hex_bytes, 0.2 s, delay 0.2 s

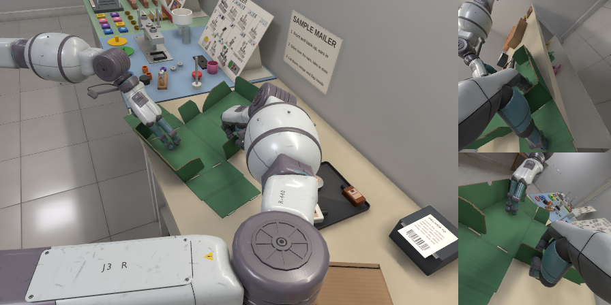R 61 640 741, 10 99 13, -64 -4 77, 0, tips 25 48 133, 28 66 136, 9 54 80. L -188 672 810, 28 93 23, -68 2 74, 119, tips 17 14 150, 31 -133 152, 5 -130 155. Base. Camera 690, 4 68 74, 100 -6 0

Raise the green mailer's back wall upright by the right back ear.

8817FC7B87AD715816FFF8008008008008008008008008008008008008008008001378008008007F47FF800800800800800800800
